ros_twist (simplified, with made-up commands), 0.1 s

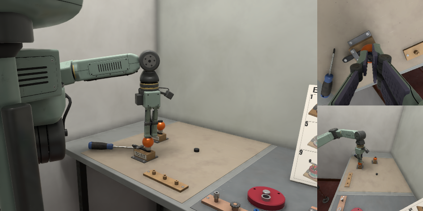R 678 20 103, 0 0 -100, -64 -77 0, 7. Camera -93 -492 409, 83 51 -22, 52 -85 0

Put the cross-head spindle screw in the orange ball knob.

twist: {linear: {x: 0.001, y: 0.000, z: -0.012}, angular: {x: 0.00, y: 0.00, z: 0.00}}
gripper: {position: 0.005}
